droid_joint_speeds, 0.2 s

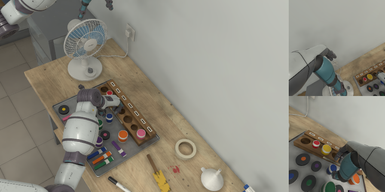R joints 54 29 -50 94 23 -81 52, 769 -112 91, 0 0 -100, 99 -11 0, 41, tips 21 28 153, 34 89 154, 9 89 154. L joints 91 15 -35 79 37 -110 32, 817 92 581, 0 0 -100, -100 0 0, 119, tips 21 14 152, 30 -130 154, 6 -130 154. Torso joints 561. Base. Camera 283 -814 1371, 44 43 -79, 79 -60 12

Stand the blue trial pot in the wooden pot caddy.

[-0.08, -0.02, -0.02, -0.07, -0.07, 0.12, 0.01, 0.65, 0.000, 0.000, 0.000, 0.000, 0.000, 0.000, 0.000, 0.000, 0.000, 0.00, 0.00, 0.00, -0.01, 0.00, 0.01, 0.00, 0.00, 0.000, 0.000, 0.000, 0.000, 0.000, 0.000, 0.000, 0.000, 0.000, 0.000, 0.000, 0.000, 0.00]
